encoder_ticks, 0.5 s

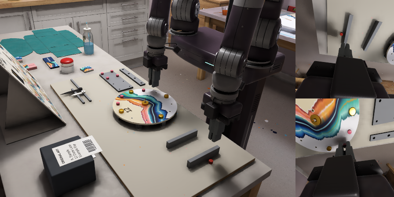R joints -28 8 42 114 -4 16 32, 308 -61 78, 1 -1 -100, -1 -100 1, 11. L joints 23 18 29 110 0 23 -23, 365 318 94, 1 0 -100, 0 -100 0, 3. Torso joints 715. Base. Camera 862 685 562, -50 -70 -51, -83 56 3
1729,2140,2523,3343,2008,2229,2409,11,2308,2251,2376,3299,2048,2306,1789,3,715,0,0,2048

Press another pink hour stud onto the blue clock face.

1699,2166,2531,3324,2045,2213,2404,7,2308,2251,2376,3299,2050,2306,1787,6,715,0,0,2048
